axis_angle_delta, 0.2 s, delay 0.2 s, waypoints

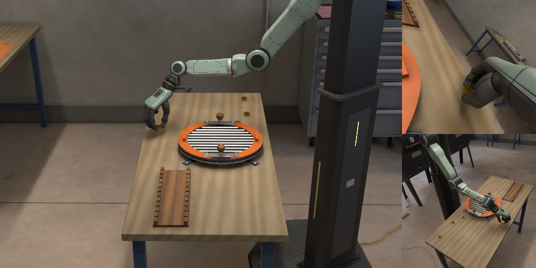R 446 552 50, 0 1 -100, 3 100 1, 20, tips 20 35 149, 31 73 150, 8 75 149, -13 50 68. Base. Camera -1507 1653 1140, 74 -50 -45, -56 -83 0

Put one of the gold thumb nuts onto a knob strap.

position: -4.2 -0.8 8.0; rotation: -0.79 -0.61 0.06 0.5; gripper: 0.5; thumb: 0.1 0.9 -0.2; index: -0.1 -0.4 -0.1; middle: 0.0 -0.3 -0.1; ring: 0.0 0.1 0.0
base: 0.0 0.0 0.0
